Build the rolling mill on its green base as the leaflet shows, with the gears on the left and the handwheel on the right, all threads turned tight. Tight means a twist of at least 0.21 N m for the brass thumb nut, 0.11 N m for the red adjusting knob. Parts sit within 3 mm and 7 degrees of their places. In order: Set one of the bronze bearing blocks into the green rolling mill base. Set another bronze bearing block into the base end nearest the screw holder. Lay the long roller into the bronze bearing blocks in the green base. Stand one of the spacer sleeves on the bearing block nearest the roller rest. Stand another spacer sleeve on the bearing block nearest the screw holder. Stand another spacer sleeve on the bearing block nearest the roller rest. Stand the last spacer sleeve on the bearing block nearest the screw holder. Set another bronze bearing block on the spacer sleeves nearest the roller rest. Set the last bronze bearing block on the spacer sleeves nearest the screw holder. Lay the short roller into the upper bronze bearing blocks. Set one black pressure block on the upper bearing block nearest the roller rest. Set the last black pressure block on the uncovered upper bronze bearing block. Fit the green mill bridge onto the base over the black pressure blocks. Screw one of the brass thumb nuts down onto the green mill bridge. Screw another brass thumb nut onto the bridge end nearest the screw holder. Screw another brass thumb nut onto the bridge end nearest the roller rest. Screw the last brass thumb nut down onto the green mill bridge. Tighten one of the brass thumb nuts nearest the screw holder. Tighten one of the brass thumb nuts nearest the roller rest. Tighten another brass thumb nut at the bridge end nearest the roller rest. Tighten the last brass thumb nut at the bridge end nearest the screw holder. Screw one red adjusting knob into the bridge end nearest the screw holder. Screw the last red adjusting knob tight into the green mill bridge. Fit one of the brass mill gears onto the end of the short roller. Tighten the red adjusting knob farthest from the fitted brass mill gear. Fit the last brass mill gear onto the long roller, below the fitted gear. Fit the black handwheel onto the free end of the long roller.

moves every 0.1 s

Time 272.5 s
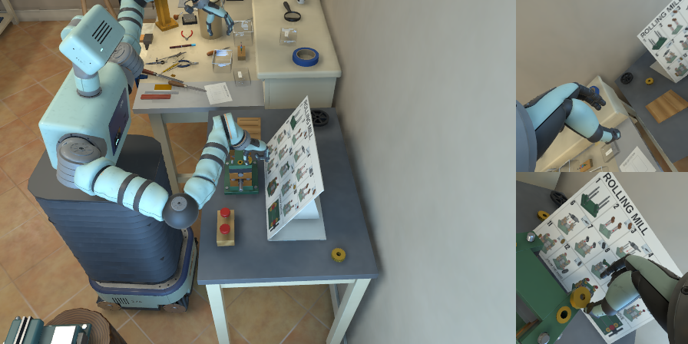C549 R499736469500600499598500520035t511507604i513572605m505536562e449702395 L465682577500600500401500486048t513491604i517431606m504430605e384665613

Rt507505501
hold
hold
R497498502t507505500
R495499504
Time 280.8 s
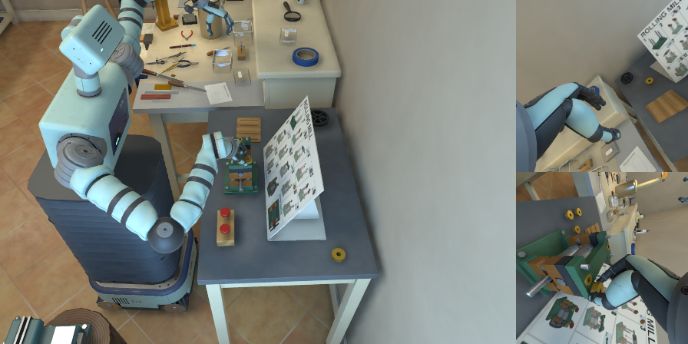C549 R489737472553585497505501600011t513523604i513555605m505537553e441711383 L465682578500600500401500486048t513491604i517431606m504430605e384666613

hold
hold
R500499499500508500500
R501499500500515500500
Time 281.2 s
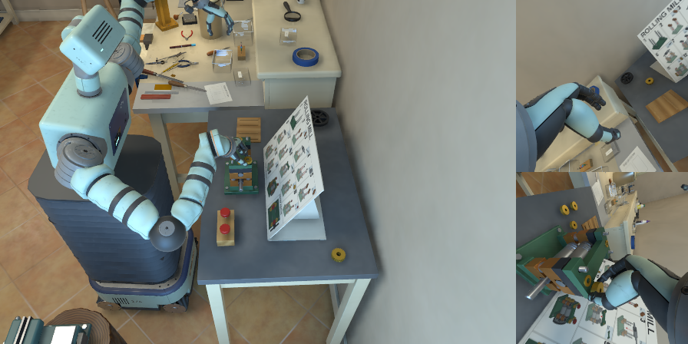C549 R490737472552585491515501599011t514523604i513555605m505537553e441712384 L465682578500600500401500486048t513491604i517431606m504430605e384666613

R501498500500511500500
hold
R500499498
hold
R500499498500501500500
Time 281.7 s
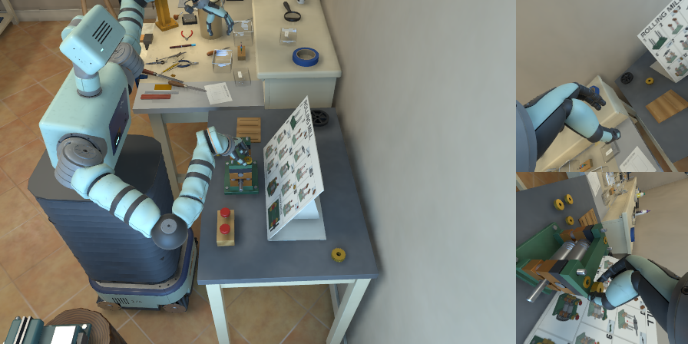C549 R490737472551585488522501598011t514523604i513555605m505537553e442712385 L465682578500600500401500486048t513491604i517431606m504430605e384666613

R500499499500508500500
R500499499500513499500
R500498499500510499500
hold
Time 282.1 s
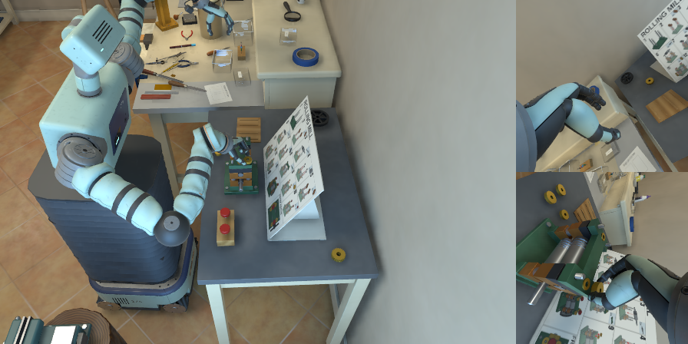C549 R490737472550585482534500594011t514523604i513555605m505537553e444712388 L465682578500600500401500486048t513491604i517431606m504430605e384666613

hold
R500499499500508500500
R501499499500514500500
R501498499500510500500
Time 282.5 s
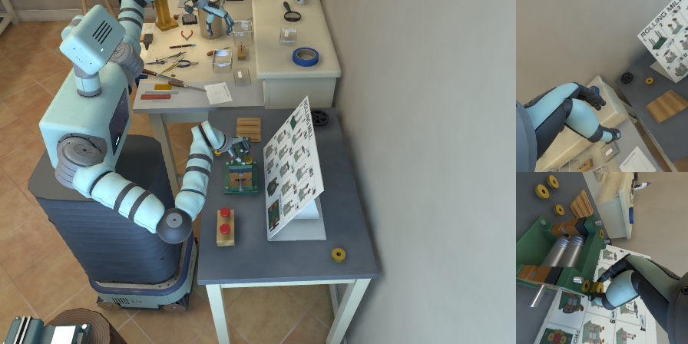C549 R490737472548585478542500591011t513523604i513555605m505537553e445712390 L465682578500600500401500486048t513491604i517431606m504430605e384666613

hold
hold
R500499498500508500500
R501498499500515500500
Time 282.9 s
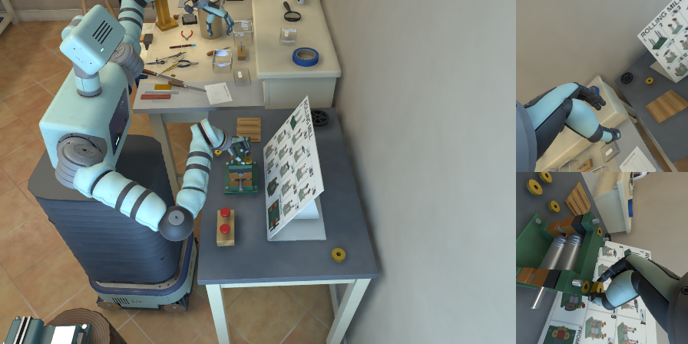C549 R490737472545585473551500586011t513523604i513555605m505537553e446712392 L465682578500600500401500486048t513491604i517431606m504430605e384666613

R501498499499511499500
hold
R500498497
hold
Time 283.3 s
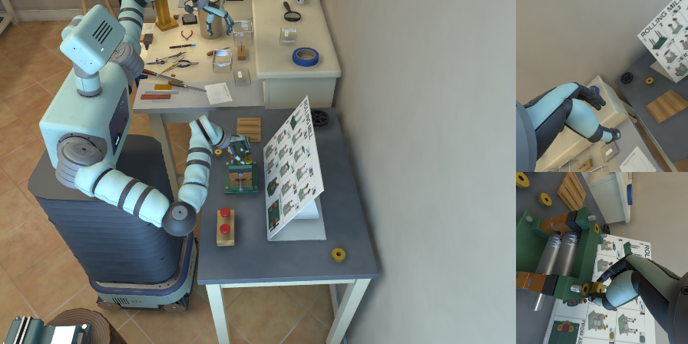C549 R490737472543585469559500581011t513523604i514555605m505537553e447712395 L465682578500600500401500486048t513491604i517431606m504430605e384666613

R500498497500502500500
R500498498500508500500
R501498498500514500500
R501498498500510500500
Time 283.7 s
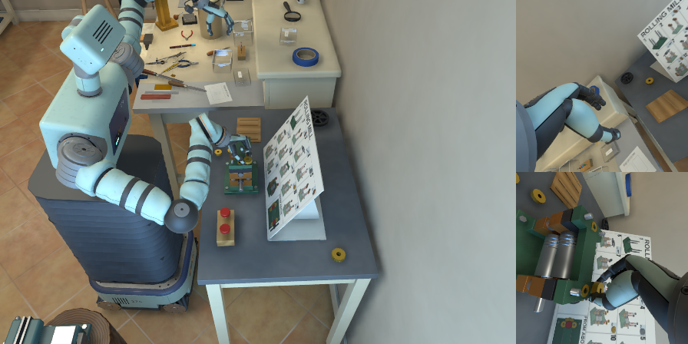C549 R490737472540585466565500576011t512523604i514555605m505537553e449711398 L465682578500600500401500486048t513491604i517431606m504430605e384666613

R500498497499504500500
hold
hold
R501498497500508500500e502503510
